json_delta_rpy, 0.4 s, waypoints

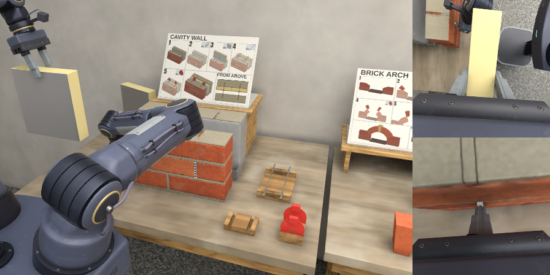R 577 63 123, 49 3 -87, 7 -100 0, 0. L 435 263 474, 2 -33 -95, -100 -7 0, 45. Base. Camera -339 -636 766, 82 37 -44, 41 -91 -2

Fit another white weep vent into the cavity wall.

{"right": {"position": {"x": 1.9, "y": 0.3, "z": 0.1}, "rotation": {"roll": 0.4, "pitch": -0.9, "yaw": -0.1}}, "left": {"position": {"x": 0.0, "y": -0.6, "z": 0.4}, "rotation": {"roll": 0.1, "pitch": 0.2, "yaw": -0.5}, "grip": 0.34}}
